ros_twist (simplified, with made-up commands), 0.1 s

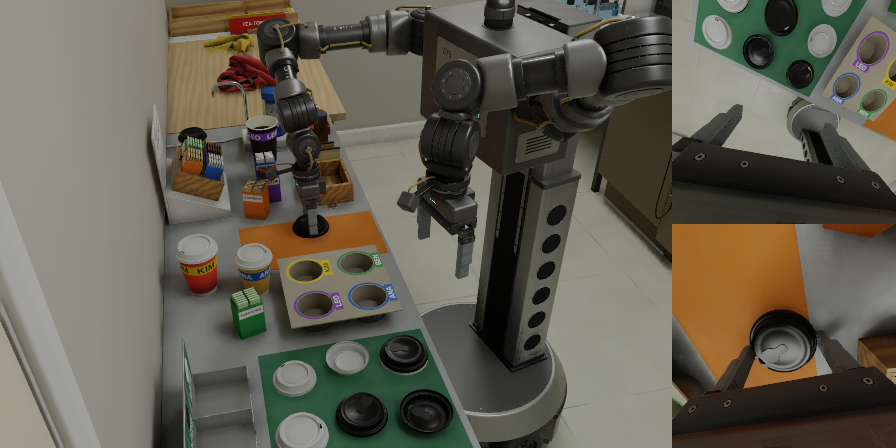R 468 -126 19, 3 13 -99, -22 -97 -13, 86. L 434 416 282, 0 0 -100, 0 -100 0, 110. Base. Camera 940 1158 955, -32 -76 -57, -91 41 -3

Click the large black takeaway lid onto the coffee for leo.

right_twist: {linear: {x: 0.000, y: -0.001, z: 0.041}, angular: {x: 0.00, y: 0.00, z: 0.00}}
right_gripper: {position: 0.084}
left_twist: {linear: {x: 0.000, y: 0.000, z: 0.000}, angular: {x: 0.00, y: 0.00, z: 0.00}}
left_gripper: {position: 0.110}
cmd_vel: {linear: {x: 0.000, y: 0.000}, angular: {z: 0.00}}
